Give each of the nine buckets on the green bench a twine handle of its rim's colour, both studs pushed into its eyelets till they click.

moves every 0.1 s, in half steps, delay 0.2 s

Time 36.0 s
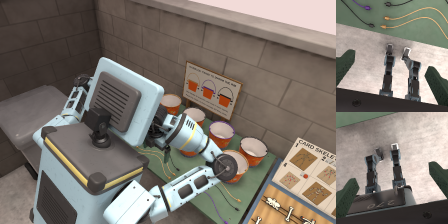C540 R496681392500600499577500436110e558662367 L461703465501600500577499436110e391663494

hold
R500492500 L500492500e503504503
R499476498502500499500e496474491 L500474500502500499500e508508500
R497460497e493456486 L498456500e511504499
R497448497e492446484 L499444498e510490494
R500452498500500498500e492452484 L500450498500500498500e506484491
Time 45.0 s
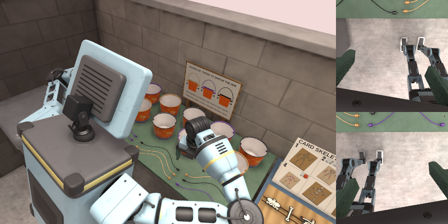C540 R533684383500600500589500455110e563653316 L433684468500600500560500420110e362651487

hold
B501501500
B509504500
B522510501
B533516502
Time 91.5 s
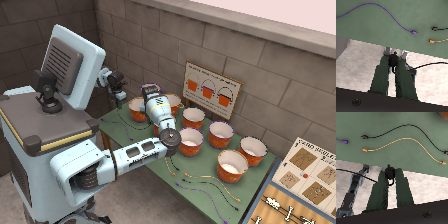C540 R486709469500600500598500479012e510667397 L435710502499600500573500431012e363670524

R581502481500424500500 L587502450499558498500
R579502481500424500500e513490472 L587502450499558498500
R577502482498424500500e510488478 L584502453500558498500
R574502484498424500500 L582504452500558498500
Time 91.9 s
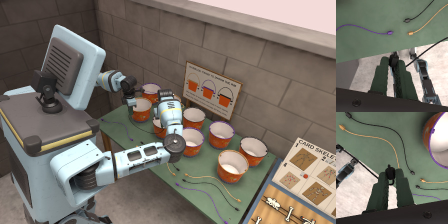C540 R507709464500600500591500542012e514666387 L457710489500600499531500405012e388669514

R568506484498426500500 L580506454500554498500
R563504487500432500500 L572504458500550500500
R552502488500444500500 L558502467500542500500e549486451
R539502491500458500500 L543502476500532498500e534486463
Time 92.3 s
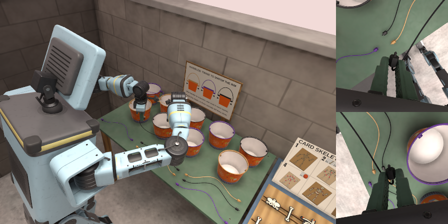C540 R521710461500600500560500580012e515665385 L473711480500600500494500400012e401668505

R522502495500474498500 L527500484499520498500
R509502498 L512502493
hold
hold
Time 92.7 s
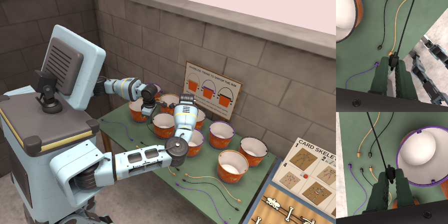C540 R530711459500600500531500595012e516665384 L483711474500600500469500405012e410665496

hold
B503499501
B511498503
B522496505
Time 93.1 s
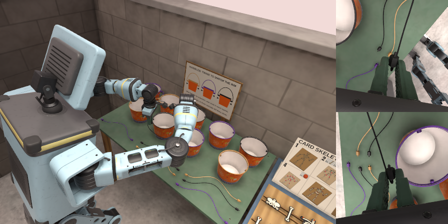C540 R530711459500600500531499595012e516665384 L483712474500600500469500405012e410665496

R505504505498500501500 B534493508
B544491511
B552490513
B558489514
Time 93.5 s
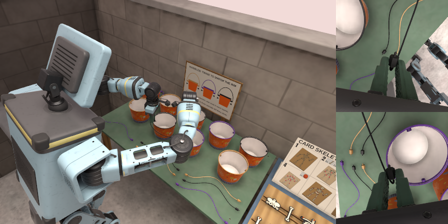C540 R538710468500600500529500596012e527665395 L490711482500600500471500404012e418665505

B562488515
B564487516
B564487516
L500500500 B561488515
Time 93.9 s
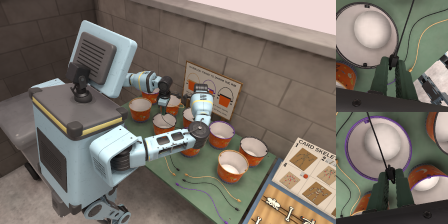C540 R553710487500600500526500597012e543665412 L505711500500600500475500403012e431665517

B556490514
B549491512
B540492510
B530494508
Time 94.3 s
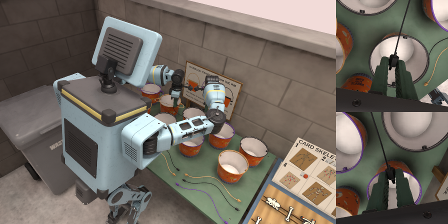C540 R573711514500600500521500598012e568665440 L525712524500600499480499402012e450665539

B520496505
B509498502
hold
R497496495
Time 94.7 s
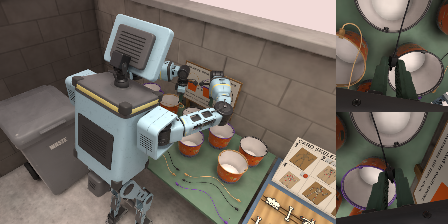C540 R580711524500600499519501598012e575665448 L532712533500600499482499402012e455665545

hold
hold
hold
B500500500
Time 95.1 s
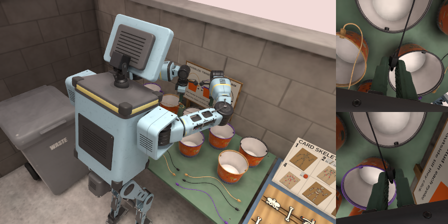C540 R580710524500600500519500598012e575665448 L531711533500600500482500402012e456665545

hold
hold
hold
hold
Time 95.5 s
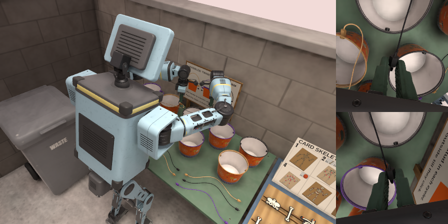C540 R580710524500600500519500598012e575665448 L531711533500600500482500402012e456665545

hold
hold
hold
hold
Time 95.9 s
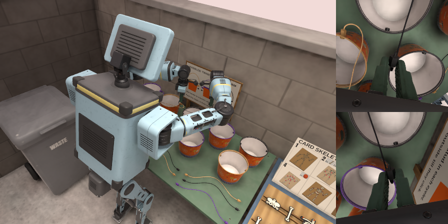C540 R580711524500600500519500598012e575665448 L531712533500600500482500402012e456665545

hold
R504520501 L498520501
R510542502 L495542503
R514566503500498500500 L494564507
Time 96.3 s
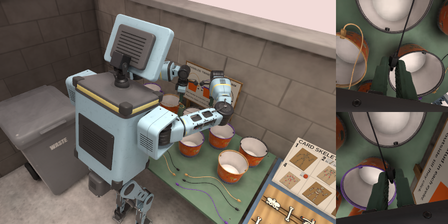C540 R580712524500600500519500598012e575665448 L531713533500600500482500402012e455666545

R516578504 L493574511500498500500
R514584503500498500500 L494582509
R512578503 L496578507
R505566503 L499566504
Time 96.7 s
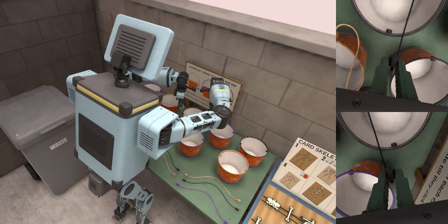C540 R583728525500600499518501598012e574673449 L530729535500600499483499402012e453675546

R501556504 L502556500e502520492
R499542506 L504542501
R499530504 L504528501
R500516502 L502516500
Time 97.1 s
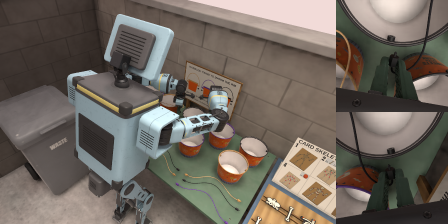C540 R584739526500600500518500598012e572678450 L530740535500600500482500402012e453680545

hold
R498500500
R498500500500498500500
hold
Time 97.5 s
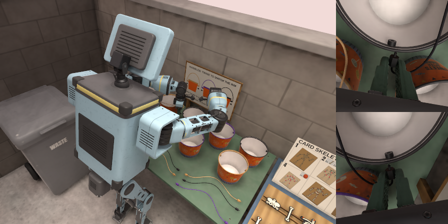C540 R584742526500600500518500598012e572680450 L530743535500600500482500402012e454681544

hold
R499500504 L502500507500498500500
R496500509 L505500514
R492500508502502500500 L508500508
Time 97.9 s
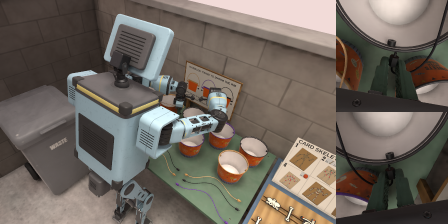C540 R584742526500600500517500599012e572680450 L530743536500600500483500402012e454681544

R489500503 L510500500
R494502500500500500500 L509502498502500500500
R496504501 L504504499
hold
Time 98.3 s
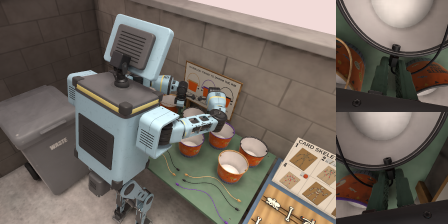C540 R582742527500600501518499598012e571680451 L532743537500600500483500401012e455681543

R496504501 L502502500
hold
hold
hold
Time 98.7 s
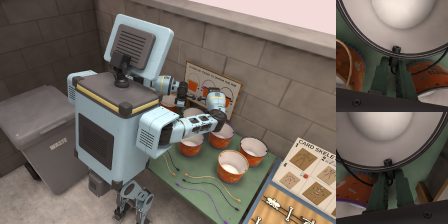C540 R582743527500600500518500598012e571680451 L532744537499600500483500401012e456681542

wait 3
R491500502 L509500498
R487500503e502494500 L513500497
R483500504 L517500496
R481500503 L517500496500500498500
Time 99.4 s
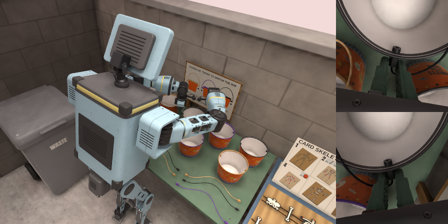C540 R581743527501600500518500598012e571680451 L533744537499600500484500401012e457681541

R484500504 L513500497
R486500505
R493500504 L501498496
R501500502 L494498499
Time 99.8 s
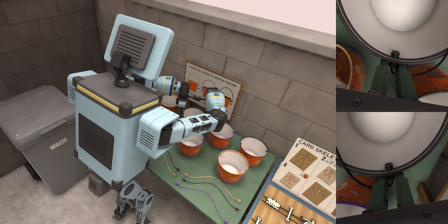C540 R580743527502600500518500598012e571680451 L534744537498600501484501401012e458681540

R504500501 L494498500
L496500501
R505500497500502498500
hold
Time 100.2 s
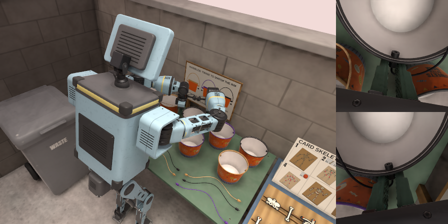C540 R580743528499600500517500599012e571680452 L533743537500600501483501401012e457681541

hold
R506500500500500500515 L496502501500498502514
R506500500500500500513 L496502501500498502513
hold
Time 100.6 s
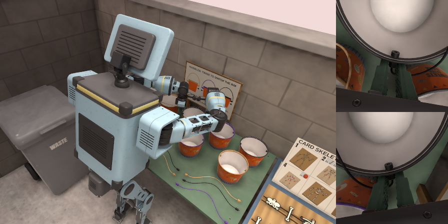C540 R580743528500600501518500598012e571680451 L533743537500600501484501401012e457681541

L500500502
R500498500 L500498502
R502486499 L498486500
R504472499 L496472501
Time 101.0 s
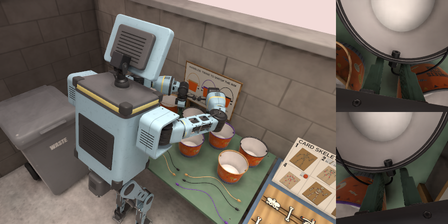C540 R581743528500600501518500598025e571680451 L533743537499600500484500401025e457681541

R502462500500506500500 L498462501502498500500
R498456500500514500500 L500458500500492500500
R498454500500532500500 L500456498500478500500
R500454498500552500500 L498458500500464500500
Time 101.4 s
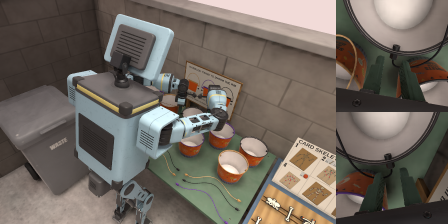C540 R581735527500600501522500597025e572677451 L533736537499600501487501401025e456678543

R497464487500566500500 L495466497500454500500e496480507
R494474474500572500500 L491474494500450500500
R493484463500574500500e520492462 L488480491500448500500
R492490457502576500500 L486488488500448502500
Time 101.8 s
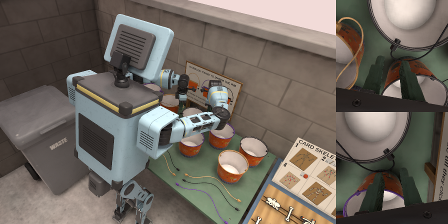C540 R581727525500600500563500578025e574674448 L532728536500600501519501402025e455674544

R491492452502576500500 L484492488500448502500
R490494448500576500500 L485496486502448500500
R490498448500576500500 L483498485502448500500
R490500448502576500500 L483498485500448500500
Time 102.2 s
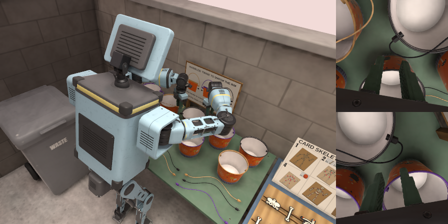C540 R579725516500600501592500538025e578674440 L529726534499600500551501414025e453675546

R490500448502576500500e513500450 L484500488500448500500
R490500450500576502500e512498453 L484500488500448500500
R489500452500576502500e509500455 L484500488500448500500e490504508
R489504452500576500500 L486504488500448500500e490506506
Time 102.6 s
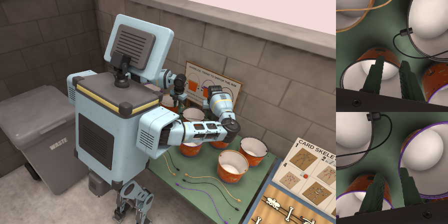C540 R577725505501600501598499482025e581675429 L525726531499600501580501440025e451677548

R491502452502576500500 L488500489500448500500e493506504
R489506452502574500500 L488504489500448500500e493510502
R491506454500574500500 L488506491500448500500
R492502457500576500500 L490504491500448500500
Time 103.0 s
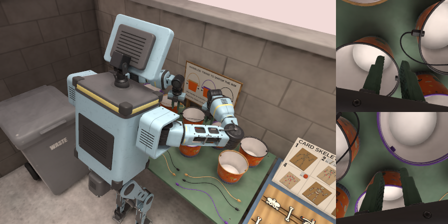C540 R575726494501600501573500432025e583675419 L522726528500600500597500476025e449678549

R490508456500576502500 L490508491500448502500
R492508457502576500500 L490506491500448500500
R492508457502576500500 L490506491500448500500
R492506459500576500500 L488508491500448500500
